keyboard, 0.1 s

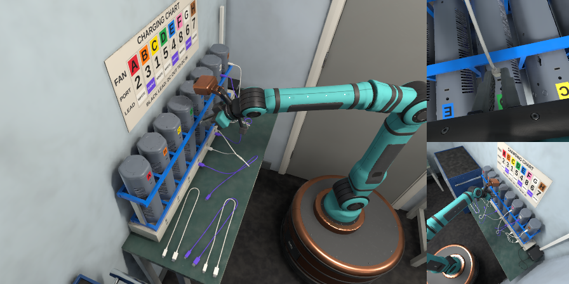R -31 729 741, -72 65 26, -34 0 -94, 11. Camera 1833, 0 75 66, 100 0 0

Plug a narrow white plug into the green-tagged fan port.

> a2 x10
